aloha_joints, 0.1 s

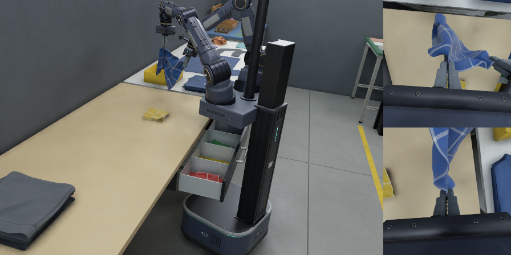R joints -66 39 -50 110 15 33 -5, 451 -41 1030, 29 8 -95, 27 -96 0, 2. L joints -27 58 0 41 -18 91 -41, 591 -7 1127, 0 0 -100, -94 -35 1, 3. Torso joints 579. Base. Camera -880 1708 1633, 52 -74 -42, -79 -61 8
[-0.474, 1.005, 0.000, 0.708, -0.306, 1.593, -0.723, 0.02, -1.144, 0.686, -0.867, 1.926, 0.262, 0.572, -0.085, 0.02, 0.579, 0.000, 0.000, 0.000]

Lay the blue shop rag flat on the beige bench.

[-0.482, 1.048, 0.001, 0.656, -0.305, 1.602, -0.717, 0.04, -1.108, 0.656, -0.877, 1.876, 0.222, 0.721, -0.121, 0.00, 0.579, 0.000, 0.000, 0.000]
